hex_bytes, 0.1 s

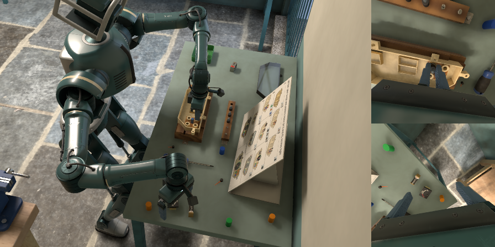R -1 1111 664, 0 100 1, -66 1 -75, 110. L 84 1186 1132, 0 100 -1, -21 -1 -98, 13. Base. Camera 1256, 2 74 68, 100 -3 0

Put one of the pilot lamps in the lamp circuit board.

800800800800800800000800800800800800800FED800800800
